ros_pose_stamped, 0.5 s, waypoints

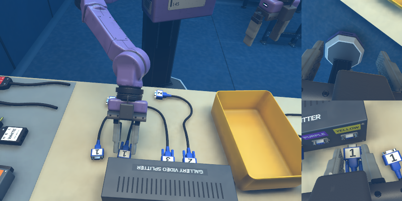R 732 -487 60, 65 -29 -70, -41 -91 0, 33. L 587 -1 209, 0 0 -100, 0 -100 0, 94. Camera 1009 -560 551, -61 29 -74, 36 93 7
right_pose: {position: {x: 0.7321, y: -0.4869, z: 0.0601}, orientation: {x: 0.902, y: -0.195, z: 0.376, w: 0.082}}
right_gripper: {position: 0.0329}
left_pose: {position: {x: 0.5867, y: -0.0006, z: 0.2092}, orientation: {x: -1.000, y: 0.000, z: 0.000, w: 0.000}}
left_gripper: {position: 0.0940}

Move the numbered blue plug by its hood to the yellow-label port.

right_pose: {position: {x: 0.7348, y: -0.4885, z: 0.0602}, orientation: {x: 0.902, y: -0.194, z: 0.377, w: 0.083}}
right_gripper: {position: 0.0196}
left_pose: {position: {x: 0.5872, y: -0.0003, z: 0.2093}, orientation: {x: -1.000, y: 0.000, z: 0.000, w: 0.000}}
